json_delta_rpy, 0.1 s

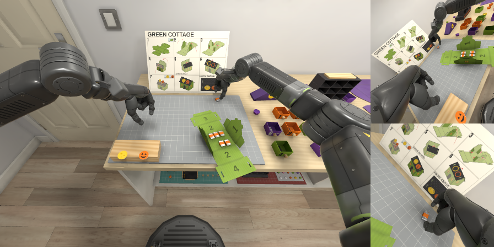R 690 -170 52, -2 7 -100, 96 29 0, 28, tips 15 17 125, 15 76 126, 6 44 75, -10 40 66, -22 39 60. L 416 124 172, -7 -12 -99, -86 51 0, 19, tips 14 -23 125, 15 -70 126, 7 -43 74, -10 -40 66, -21 -39 59. Base. Head 0 45. Camera 109 1 493, 65 0 -76, 0 -100 0

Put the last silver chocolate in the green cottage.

{"right": {"position": {"x": 0.1, "y": 0.0, "z": -6.8}, "rotation": {"roll": 0.0, "pitch": 0.4, "yaw": -0.6}}}
